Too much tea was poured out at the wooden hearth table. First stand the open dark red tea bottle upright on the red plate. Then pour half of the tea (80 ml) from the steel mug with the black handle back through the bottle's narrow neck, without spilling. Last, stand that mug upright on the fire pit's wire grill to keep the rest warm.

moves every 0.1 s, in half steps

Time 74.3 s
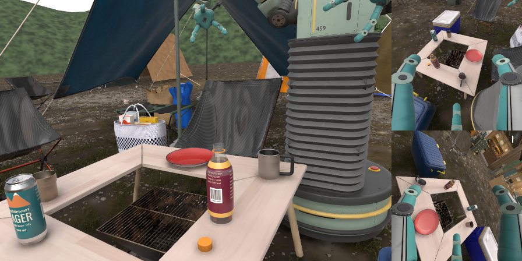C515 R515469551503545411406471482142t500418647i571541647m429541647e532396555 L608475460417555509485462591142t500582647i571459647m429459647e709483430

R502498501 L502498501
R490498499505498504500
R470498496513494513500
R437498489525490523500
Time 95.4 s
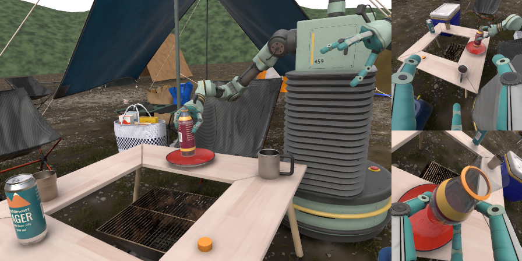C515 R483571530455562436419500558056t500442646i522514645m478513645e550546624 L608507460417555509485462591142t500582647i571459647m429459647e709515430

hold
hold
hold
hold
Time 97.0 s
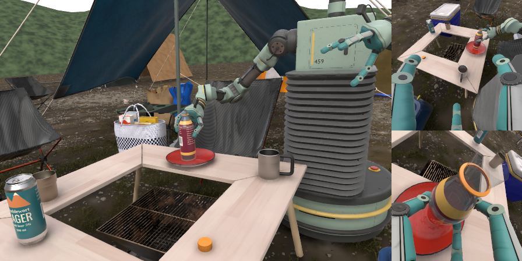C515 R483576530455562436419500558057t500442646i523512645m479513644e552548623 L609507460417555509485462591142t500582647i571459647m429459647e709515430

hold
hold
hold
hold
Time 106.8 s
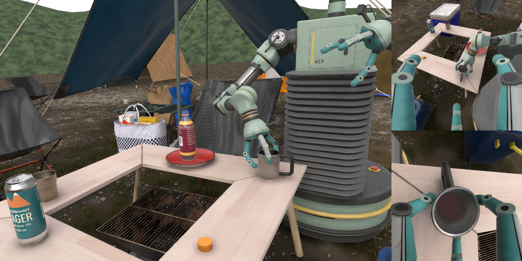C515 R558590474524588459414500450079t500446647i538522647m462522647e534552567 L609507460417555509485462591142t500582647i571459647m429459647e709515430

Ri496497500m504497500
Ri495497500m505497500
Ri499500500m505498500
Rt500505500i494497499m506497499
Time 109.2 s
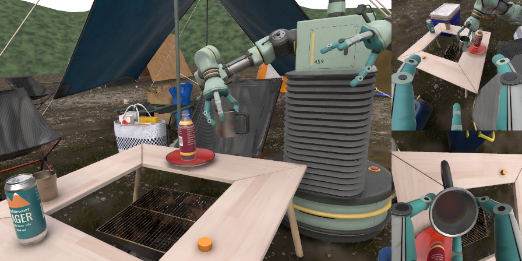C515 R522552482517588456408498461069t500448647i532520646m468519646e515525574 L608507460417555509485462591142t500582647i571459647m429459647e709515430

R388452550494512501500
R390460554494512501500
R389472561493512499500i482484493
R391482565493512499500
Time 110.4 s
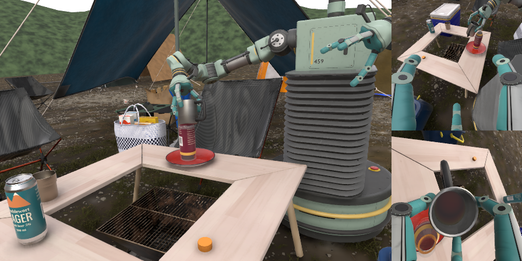C515 R488546507510572432403491476069t500447646i532519646m468519646e519519605 L608507460417555509485462591142t500582647i571459647m429459647e709515430

R515500520479500500500
R510498516484500500500
R507496511
R506496505494500501500
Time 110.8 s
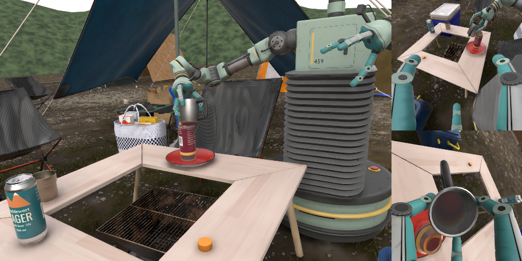C515 R490546510510565425403488477069t500447646i532519646m468518646e523523610 L608507460417555509485462591142t500582647i571459647m429459647e709515430

R503496503
hold
hold
hold
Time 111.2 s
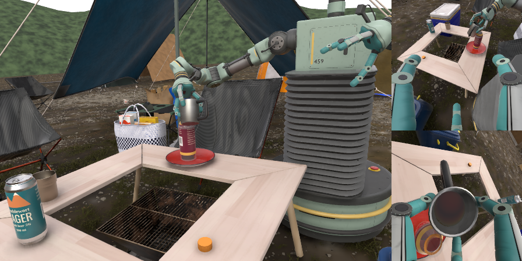C515 R490546510510564424403488477069t500447646i532519646m468518646e523524610 L608507460417555509485462591142t500582647i571459647m429459647e709515430

hold
Ri484484493m517484493
R503494500
hold
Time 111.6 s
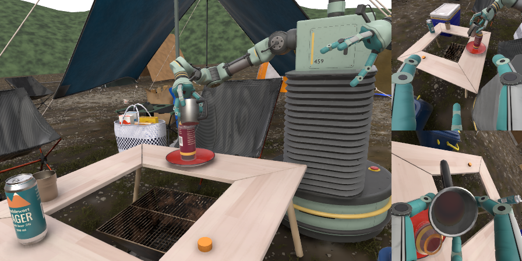C515 R490546510510564424403488477069t500447646i532518646m468518646e523524610 L608507460417555509485462591142t500582647i571459647m429459647e709515430

hold
hold
R499494504493500499500
R494494508484500500500
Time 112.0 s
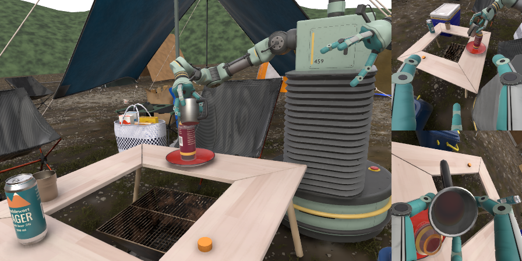C515 R490546509510564424403488477069t500447646i532518646m468518646e524524610 L608507460417555509485462591142t500582647i571459647m429459647e709515430

R487496513479502500500
R484496513475502502500
R484494513473502501500i485484494
R485496511473500501500
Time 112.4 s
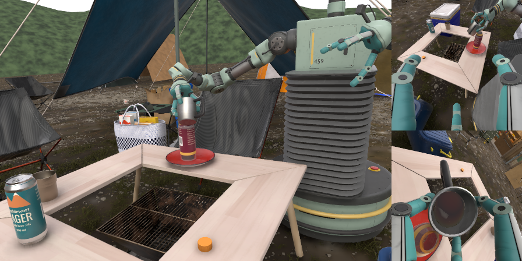C515 R487546511509551414403484480069t500447646i532518646m468518646e528532611 L608507460417555509485462591142t500582647i571459647m429459647e709515430

R485496511473500501500
R488498511475500502500e527552483
R492500509475500502500
R496502507476500501500
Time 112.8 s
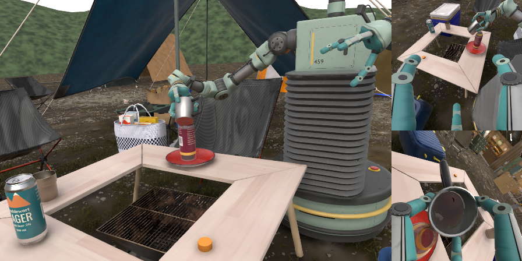C515 R484546513509538408404480483069t500446646i532518646m468518646e533540609 L608507460417555509485462591142t500582647i571459647m429459647e709515430

R501500506476500501500
R502498504479502500500
R503494503479500500500
R503494503482500500500
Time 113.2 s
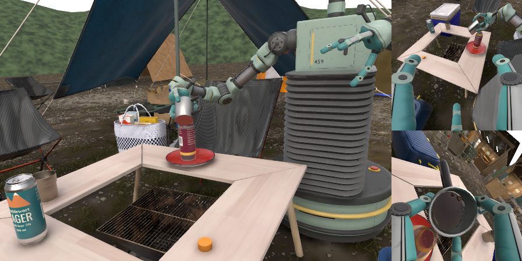C515 R484546513508526404404478486069t500446646i532518646m468518646e537547606 L608507460417555509485462591142t500582647i571459647m429459647e709515430

R502494501484500500500
R502494501
R502492501494500501500
R502492501494500501500i486484494m516485494
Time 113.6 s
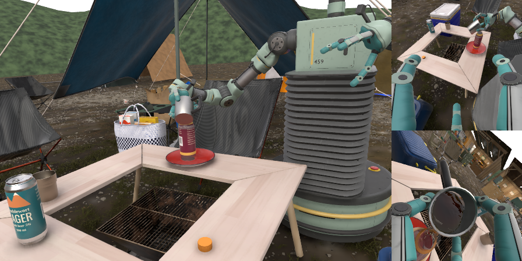C515 R484545513508520402404477487069t500446646i532518646m468518646e539549605 L608507460417555509485462591142t500582647i571459647m429459647e709515430

R502494501494500501500
R502496501494500501500
R502496501494500501500
hold
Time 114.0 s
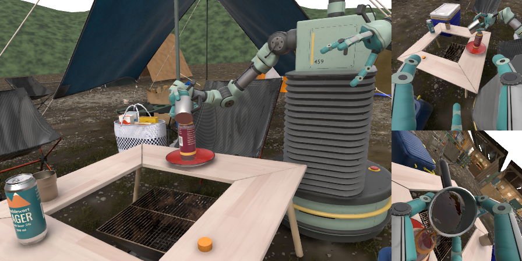C515 R484545514508517402404476488069t500446646i533517646m468517646e539551604 L608507460417555509485462591142t500582647i571459647m429459647e709515430

R503494500496500499500
R503494503496500499500
R503494503494500501500
R502494501494500501500
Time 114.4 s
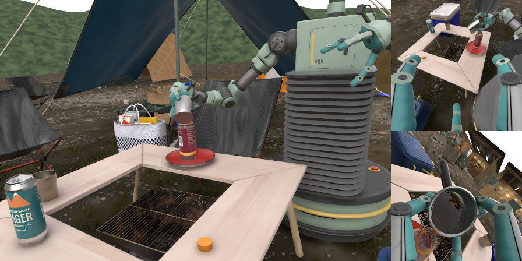C515 R484545514508515401404476488069t500446646i533517646m468517646e540551604 L608507460417555509485462591142t500582647i571459647m429459647e709515430

R502494501494500501500
Ri487485495m515484494
R502494501494500501500
hold
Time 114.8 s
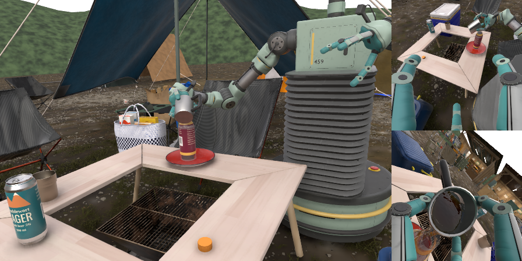C515 R484545514508512401404476489069t500446646i533517646m468517646e541552603 L608507460417555509485462591142t500582647i571459647m429459647e709515430

R503496500494500501500
R502494501494500501500
hold
R502494501496500499500
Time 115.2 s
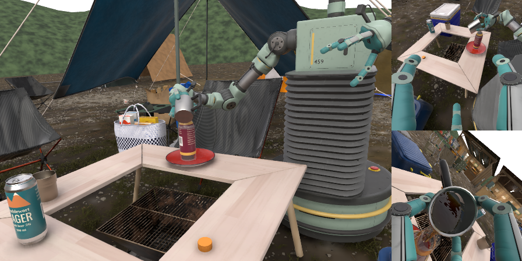C515 R484544514508509401404475490069t500446646i533517646m468517646e541553602 L608507460417555509485462591142t500582647i571459647m429459647e709515430

R502496501496500499500
R503496503494500501500
R503494503494500501500
R503494500494500501500
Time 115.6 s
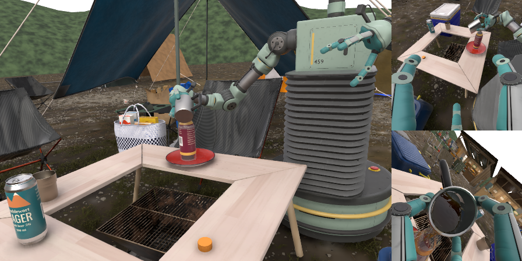C515 R484544514508507401404475490069t500446646i533517646m468517646e542554601 L608507460417555509485462591142t500582647i571459647m429459647e709515430

R503494500494500501500
R502494501494500501500
R502494501494500501500
hold
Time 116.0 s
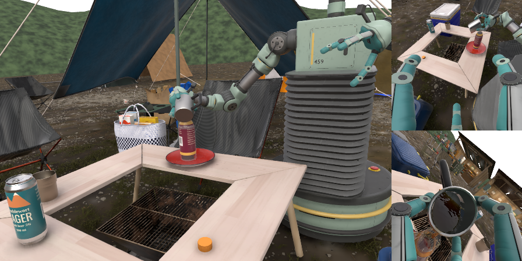C515 R484544514508504400404474491069t500446646i533517646m468517646e542555601 L608507460417555509485462591142t500582647i571459647m429459647e709515430

R502496501494500501500
hold
R503496503494500501500
R503494503494500501500i488485495m514484494
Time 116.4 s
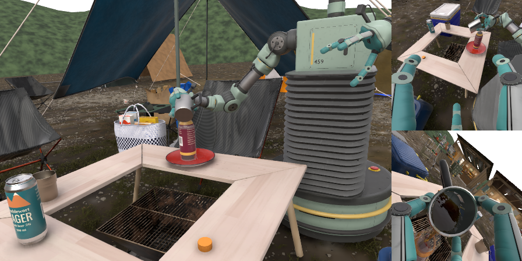C515 R484544514508501400404474492069t500446646i533517646m468517646e543556600 L608507460417555509485462591142t500582647i571459647m429459647e709515430

R502494501494500501500
R502494501494500501500
R502494501496500499500
R502494501496500499500
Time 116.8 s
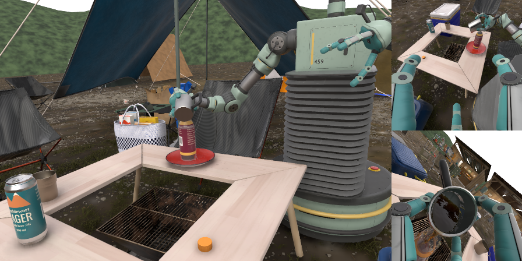C515 R484544514508498400404474493069t500446646i533517646m468517646e544557599 L608507460417555509485462591142t500582647i571459647m429459647e709515430

R502494501494500501500
R502494501494500501500
R502496501494500501500
R502494501494500501500
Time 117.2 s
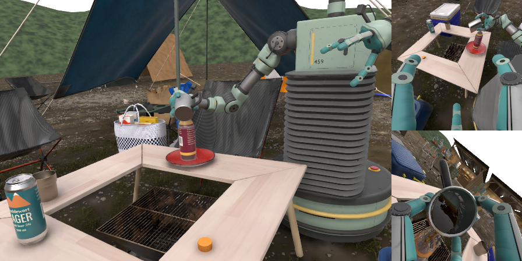C515 R484543515508495400404473493069t500446646i533517646m468517646e544557598 L608507460417555509485462591142t500582647i571459647m429459647e709515430

hold
hold
R503496500
hold
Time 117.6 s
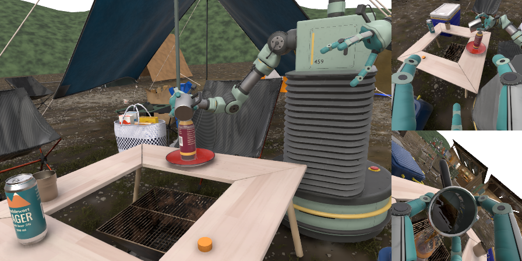C515 R484543515508494401404473494069t500446646i533517646m468517646e544558598 L608507460417555509485462591142t500582647i571459647m429459647e709515430

R503498500508500499500
R503498497517500498500
R503498497517500498500
hold
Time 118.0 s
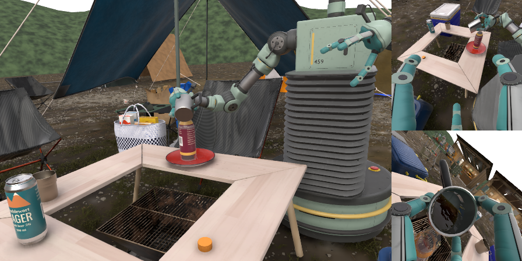C515 R484544514508502400404474492069t500446646i533517646m468517646e543556600 L608507460417555509485462591142t500582647i571459647m429459647e709515430

hold
R502496501
hold
hold
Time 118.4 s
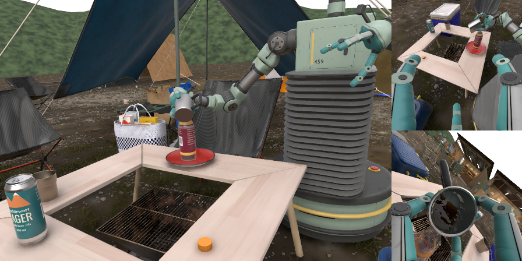C515 R484544514508502400404475492069t500446646i533517646m468517646e543555600 L608507460417555509485462591142t500582647i571459647m429459647e709515430

hold
hold
R501498498513500500500
R503500497527500499500
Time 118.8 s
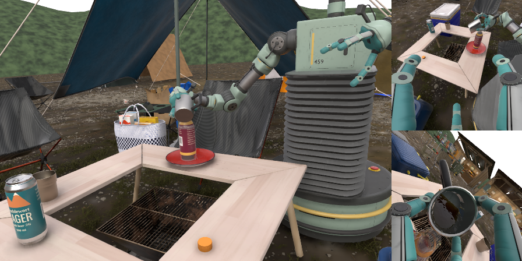C515 R484544514508506401404475491069t500446646i533517646m468517646e543555601 L608507460417555509485462591142t500582647i571459647m429459647e709515430

R501500496537500500500
R502500494540500499500
R503496497540500499500
R503494497538500498500e459442523
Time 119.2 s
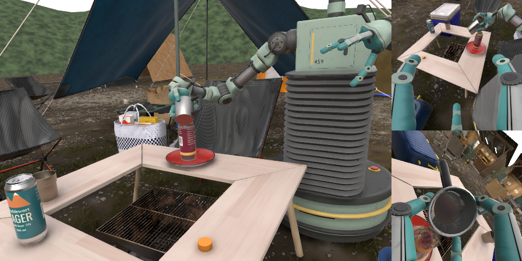C515 R484546513508529405404478485069t500446646i533517646m468517646e537547607 L608507460417555509485462591142t500582647i571459647m429459647e709515430

R501484496537500500500
R502478491537500500500
R500472487537500500500t500522497i489485496
R503476484538500498500
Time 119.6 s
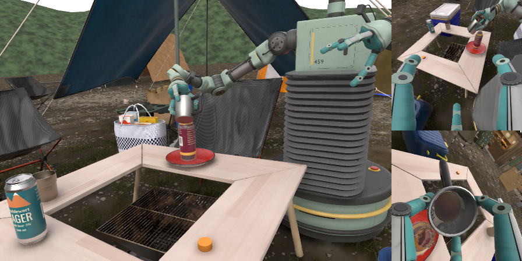C515 R484544512509546412403482481069t500446646i533517646m468517646e529535610 L608507460417555509485462591142t500582647i571459647m429459647e709515430

R501484480538500498500
R502492478540500499500
R501498477540500499500
R501500477540500499500
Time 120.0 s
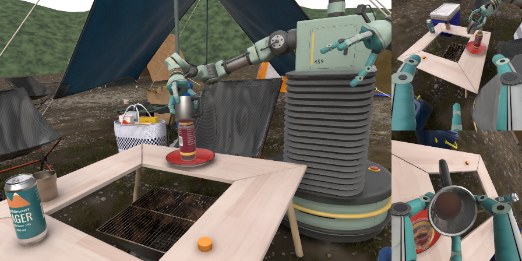C515 R484543508509565425403488478069t500445646i533517647m468517646e520520607 L608507460417555509484462591142t500582647i571459647m429459647e709515430

R499502476540500499500
R499502476540500499500
R501502474540500499500
R501502474537500500500
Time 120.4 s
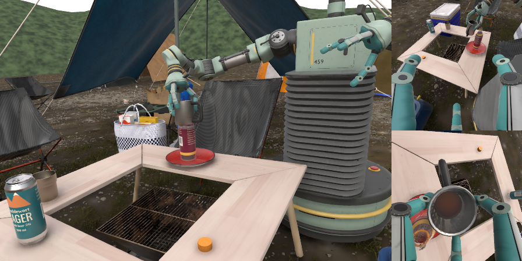C515 R484545504510583445403495475069t500445646i534516647m469516646e514514597 L608507460417555509484462591142t500582647i571459647m429459647e709515430

R502500476531500500500
R501498480526500501500
R502496488516500500500
hold
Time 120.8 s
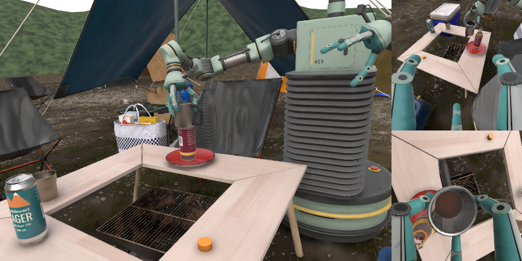C515 R484546501510590457403499475069t500445646i534516647m469517646e512513586 L608507460417555509485462591142t500582647i571459647m429459647e709515430

hold
hold
hold
hold
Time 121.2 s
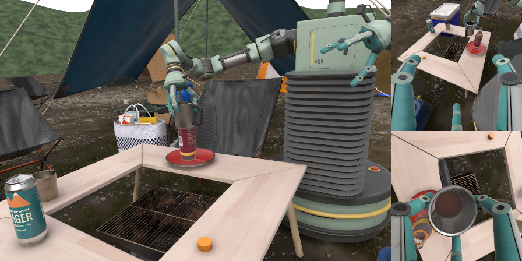C515 R484546501510590458403499475069t500445646i534516647m469517646e511513585 L608507460417555509485462591142t500582647i571459647m429459647e709515430

R499498492500508500500
R496500483500514500500
R493506471500526500500
R488510461500534500500
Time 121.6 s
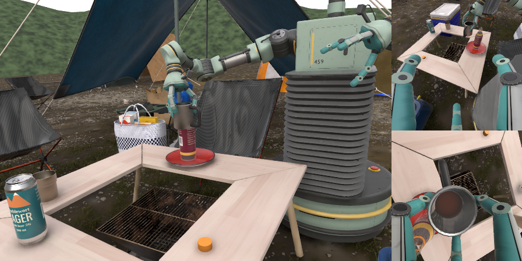C515 R483547498506590457401499484069t500445646i534516647m469517646e511513583 L608507460417555509485462591142t500582647i571459647m429459647e709515430

R487512453499540502500
R486514449499544502500
R484522447499544502500
R484532447500546500500
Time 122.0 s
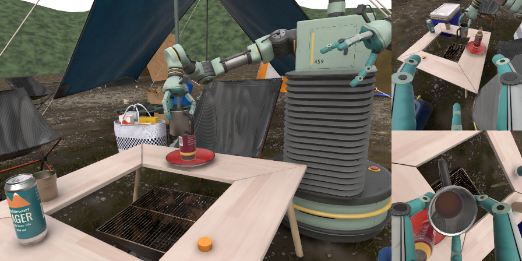C515 R479551489495590457400499509069t500445646i534516647m469517646e512516577 L608507460417555509485462591142t500582647i571459647m429459647e709515430

R484540447500546500500i487486494m512484494e512534442
R484544447499546502500
R485550446499544502500
R485554446499544502500
